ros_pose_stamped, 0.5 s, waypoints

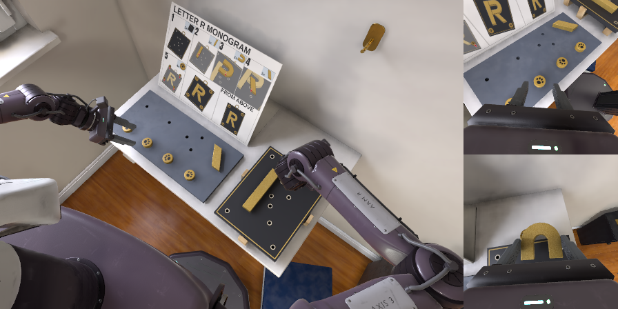R 532 -218 79, 53 -19 -83, -34 -94 0, 82. L 423 328 72, 32 -55 -77, -86 -50 0, 50. Base. Camera 125 -172 906, 39 20 -90, 41 -91 -2
right_pose: {position: {x: 0.5325, y: -0.2175, z: 0.0788}, orientation: {x: 0.942, y: -0.162, z: 0.290, w: 0.052}}
right_gripper: {position: 0.0820}
left_pose: {position: {x: 0.4232, y: 0.3279, z: 0.0716}, orientation: {x: 0.817, y: -0.469, z: 0.292, w: 0.168}}
left_gripper: {position: 0.0498}
base: {forward: 0.0000, left: 0.0000, turn_left: 0.000}

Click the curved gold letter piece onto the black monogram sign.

right_pose: {position: {x: 0.5030, y: -0.1981, z: 0.0798}, orientation: {x: 0.855, y: -0.426, z: 0.263, w: 0.135}}
right_gripper: {position: 0.0723}
left_pose: {position: {x: 0.4235, y: 0.3283, z: 0.0713}, orientation: {x: 0.816, y: -0.469, z: 0.292, w: 0.168}}
base: {forward: -0.0001, left: 0.0000, turn_left: 0.000}
